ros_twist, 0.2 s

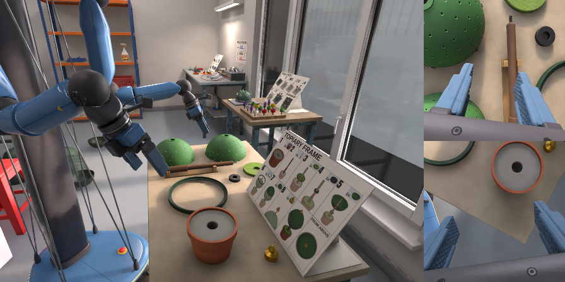R 555 -66 302, 22 39 -89, 97 -13 18, 94. L 382 493 191, 41 19 -89, 53 -85 6, 52. Base. Camera 954 -452 595, -46 80 -39, 87 50 1

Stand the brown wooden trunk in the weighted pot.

right_twist: {linear: {x: -0.001, y: -0.004, z: 0.001}, angular: {x: 0.00, y: 0.00, z: 0.00}}
right_gripper: {position: 0.094}
left_twist: {linear: {x: 0.000, y: 0.000, z: 0.000}, angular: {x: 0.00, y: 0.00, z: 0.00}}
left_gripper: {position: 0.052}
cmd_vel: {linear: {x: 0.082, y: -0.238}, angular: {z: 0.14}}
